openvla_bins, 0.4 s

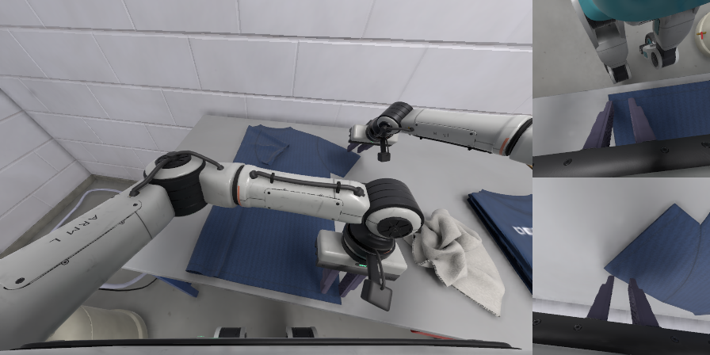R 351 -113 702, 10 14 99, -98 -13 12, 28. L 148 243 392, -4 79 62, -98 -14 11, 29. Base. Head 0 48. Camera 1289, 0 -67 -74

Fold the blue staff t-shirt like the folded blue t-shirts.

128 128 130 129 128 128 55 131 131 128 128 127 128 57 128 128 128 128 128
